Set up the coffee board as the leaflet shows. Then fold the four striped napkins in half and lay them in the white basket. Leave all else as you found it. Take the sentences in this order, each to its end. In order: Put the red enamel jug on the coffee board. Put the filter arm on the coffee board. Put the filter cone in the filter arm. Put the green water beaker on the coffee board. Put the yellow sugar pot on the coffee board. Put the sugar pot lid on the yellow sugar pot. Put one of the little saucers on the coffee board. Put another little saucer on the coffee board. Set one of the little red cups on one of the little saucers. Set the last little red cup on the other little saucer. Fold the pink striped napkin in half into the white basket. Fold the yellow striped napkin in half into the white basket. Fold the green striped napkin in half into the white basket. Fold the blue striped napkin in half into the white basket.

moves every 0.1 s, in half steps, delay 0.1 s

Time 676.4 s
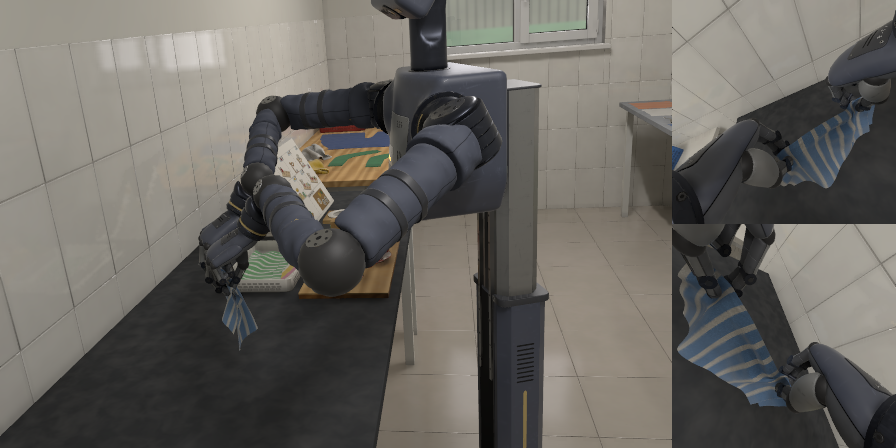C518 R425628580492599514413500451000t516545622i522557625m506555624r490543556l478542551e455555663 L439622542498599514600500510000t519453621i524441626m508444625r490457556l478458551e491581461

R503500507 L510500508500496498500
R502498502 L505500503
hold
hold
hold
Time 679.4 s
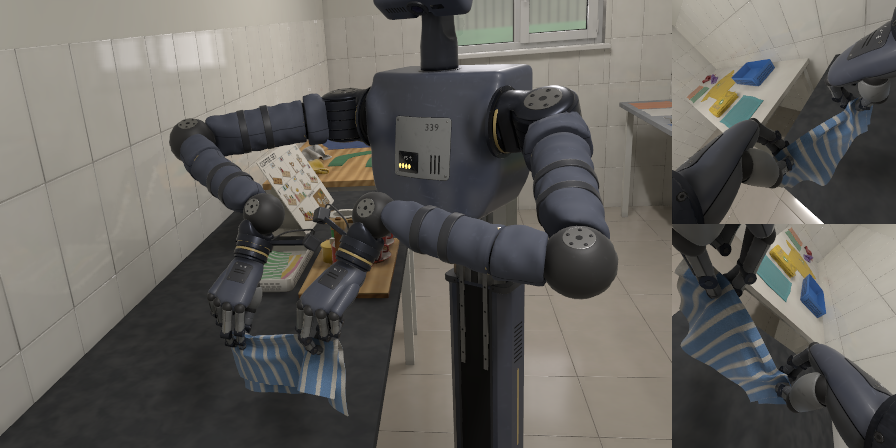C518 R450628495484599506469500405000t516545622i522557625m506555625r490543556l478542551e419555578 L486622476490599509567500574000t520453621i524440626m507445625r490457556l478458551e576582446

B500500582
B500500579
B500500575
B500500570
B500500565
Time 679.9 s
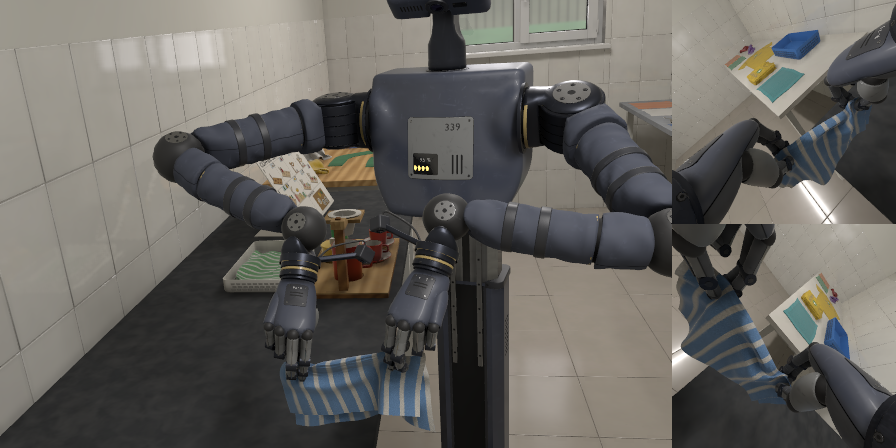C518 R477628468483599501498500400000t516545622i522557625m506556625r490543556l478542551e423555538 L517622460487599506542500591000t520453621i524440626m507445624r490457556l478458551e612582458

B500500560
B500500554
B500500548
L498500500 B500500540
R498500502 B500500533
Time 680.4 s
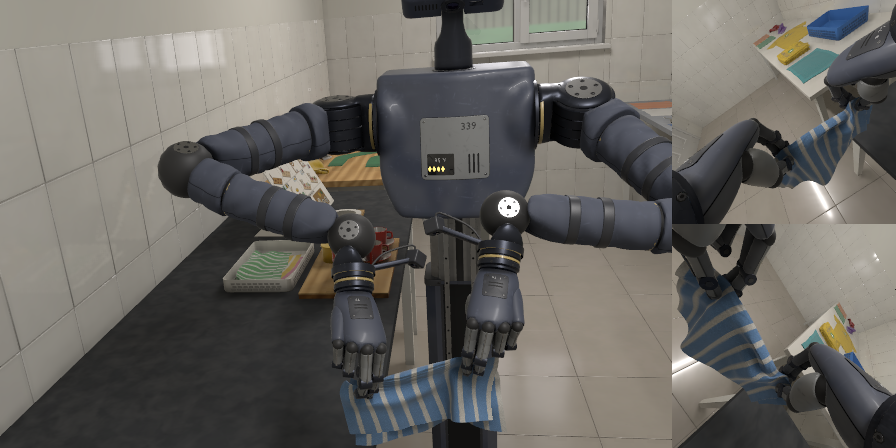C518 R501628453483599497520500402000t515544622i522556625m506556625r490543556l478542551e433555510 L542622455486599503522500598000t520453621i524440626m507445624r490457556l478458551e635582473

B500500524
B500500517
R496500500i498484493 L498498500 B500500508
B496500502
L498500500 B487500499
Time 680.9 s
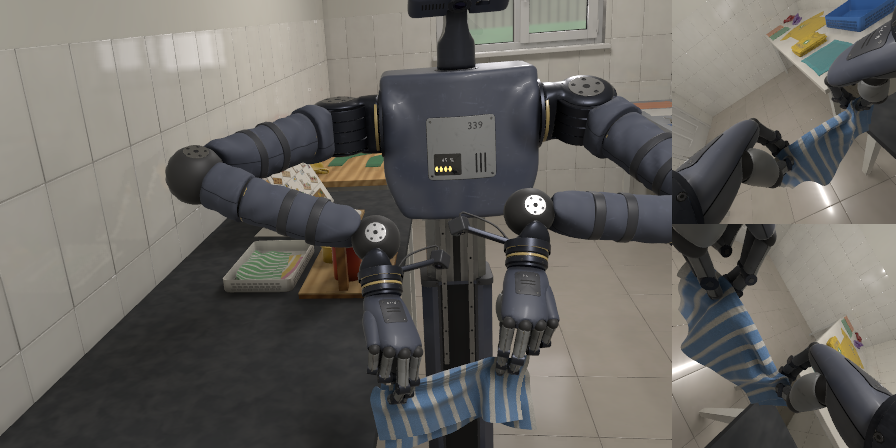C518 R511628450484599496528500404000t515544622i522556625m506556625r490543556l478542551e438555501 L551622454486599502514500599000t520453621i524440626m507445624r490457556l478458551e642582480

B475500500
R500494508498502500500 B462500500
B451500500
B443500500
R502498506 B438500500
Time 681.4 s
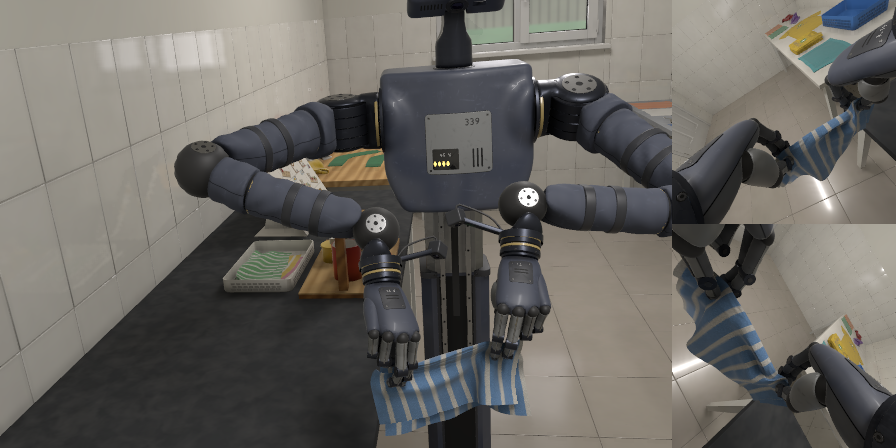C518 R511628464484599496527500404000t515544622i523556625m506556625r490543556l478542551e439555516 L552623468486599502514500599000t520453621i524440626m507445624r490457556l478458551e643582495

B435500500
B435500500
B438500500
B443500500
L500500498 B451500500
